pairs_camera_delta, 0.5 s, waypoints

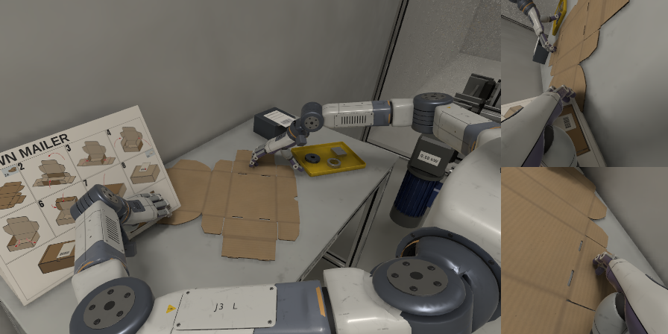R 84 9 1154, 3 82 56, -97 -11 21, 96, tips 15 -36 106, 21 130 107, 6 115 112, -13 131 105, -30 124 84. L -285 160 890, -34 55 76, -72 36 -59, 96, tips 17 37 106, 21 -130 107, 4 -131 109, -17 -130 105, -31 -125 83. Base. Camera 675, 7 -82 -57

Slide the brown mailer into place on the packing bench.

R: position x=-3 y=+5 z=+6 rotation rx=-1.0 ry=+0.9 rz=-1.9 thumb thumb_x=+0 thumb_y=+0 thumb_z=+0 index index_x=-1 index_y=-1 index_z=+0 middle middle_x=-3 middle_y=+21 middle_z=-4 ring ring_x=+0 ring_y=+0 ring_z=+0 little little_x=-1 little_y=+1 little_z=+0 | L: position x=+0 y=+8 z=+1 rotation rx=-1.1 ry=-1.1 rz=-0.9 thumb thumb_x=-15 thumb_y=-2 thumb_z=+0 index index_x=+0 index_y=+0 index_z=+0 middle middle_x=+0 middle_y=+0 middle_z=+0 ring ring_x=-11 ring_y=+13 ring_z=+7 little little_x=+0 little_y=+0 little_z=+1 | base forward=+0 left=+0 turn_left=-0.1
